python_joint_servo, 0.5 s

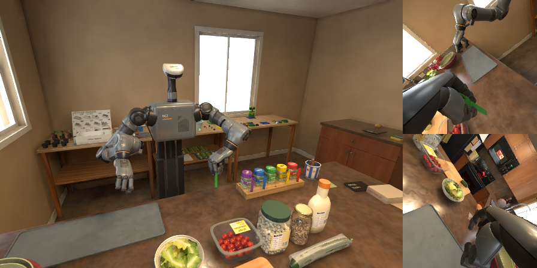R joints -2 44 -2 135 23 -84 14, 499 -334 195, 11 -26 -96, 98 17 7, 16, tips 18 24 108, 26 69 109, 6 43 75, -13 41 67. L joints 50 46 -33 103 90 -82 -34, 560 78 232, 2 0 -100, -4 100 0, 0, tips 16 -33 123, 24 -54 125, 6 -45 63, -14 -43 57. Torso joints 787. Base. Camera 1289 -294 701, -88 36 -32, 37 93 1
right.servo_j([-0.037, 0.765, -0.037, 2.358, 0.402, -1.469, 0.244])
right.gripper.move(0.016)
right.move_thumb(0.018, 0.024, 0.108)
right.move_index(0.026, 0.069, 0.109)
right.move_middle(0.006, 0.043, 0.075)
right.move_ring(-0.013, 0.041, 0.067)
left.servo_j([0.871, 0.808, -0.579, 1.804, 1.579, -1.427, -0.588])
left.gripper.move(0.000)
left.move_thumb(0.016, -0.033, 0.123)
left.move_index(0.024, -0.054, 0.125)
left.move_middle(0.006, -0.045, 0.063)
left.move_ring(-0.014, -0.043, 0.057)
torso.move(0.787)
base.move(0.000, 0.000, 0.000)

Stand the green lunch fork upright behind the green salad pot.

right.servo_j([-0.044, 0.724, 0.238, 2.258, 0.701, -1.552, 0.311])
right.move_ring(-0.013, 0.041, 0.066)
left.servo_j([0.654, 1.097, -0.355, 1.821, 1.758, -1.468, -0.765])
left.move_thumb(0.021, -0.049, 0.118)
left.move_index(0.023, -0.037, 0.117)
left.move_ring(-0.013, -0.042, 0.057)
base.move(0.000, 0.000, -0.001)
